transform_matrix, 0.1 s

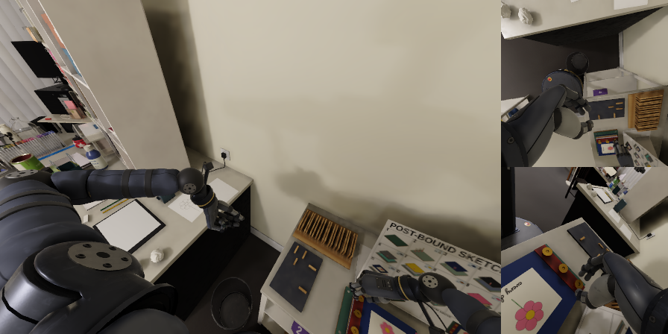R 458 -231 77, 0 -1 -100, -13 99 -1, 24, tips 15 27 124, 24 67 125, 6 67 125, -10 40 65, -21 39 59. L 388 235 305, 33 -81 -49, 19 -45 87, 17, tips 15 -31 125, 24 -62 126, 6 -63 125, -10 -40 66, -21 -39 60. Base. Camera 125 41 808, 67 37 -64, 48 -88 0
right matrix: -0.992 -0.128 0.000 0.458 -0.128 0.992 -0.006 -0.231 0.001 -0.006 -1.000 0.077; gripper: 0.024; thumb: 0.015 0.027 0.124; index: 0.024 0.067 0.125; middle: 0.006 0.067 0.125; ring: -0.010 0.040 0.065; little: -0.021 0.039 0.059
left matrix: 0.925 0.186 0.332 0.388 0.381 -0.451 -0.807 0.235 0.000 0.873 -0.488 0.305; gripper: 0.017; thumb: 0.015 -0.031 0.125; index: 0.024 -0.062 0.126; middle: 0.006 -0.063 0.125; ring: -0.010 -0.040 0.066; little: -0.021 -0.039 0.060
base: 0.000 0.000 0.000

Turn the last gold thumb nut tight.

right matrix: -0.999 -0.052 -0.001 0.449 -0.052 0.999 -0.006 -0.226 0.001 -0.006 -1.000 0.109; gripper: 0.036; thumb: 0.015 0.018 0.124; index: 0.024 0.075 0.125; middle: 0.007 0.076 0.125
left gripper: 0.016; thumb: 0.016 -0.032 0.124
